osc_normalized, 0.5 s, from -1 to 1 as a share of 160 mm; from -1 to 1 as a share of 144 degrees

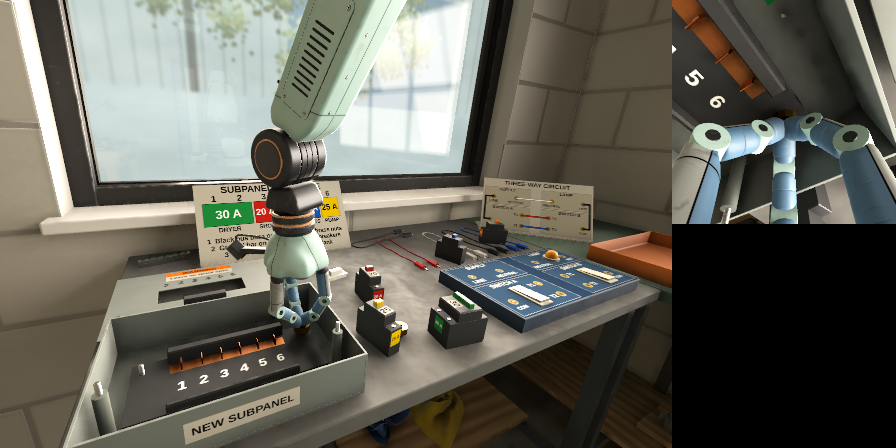R 429 144 41, 0 -7 -100, 48 -88 6, 0, tips 0 -6 143, 6 3 143, -5 3 143. Base. Camera 33 279 330, 86 -41 -30, -42 -91 5

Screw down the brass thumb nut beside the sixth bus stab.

[0.000, 0.003, 0.003, 0.002, -0.037, -0.437, 0.98, 0.000, 0.000, 0.000, 0.000, 0.000, 0.000, 0.000, 0.000, 0.000, 0.000, 0.000, 0.000]
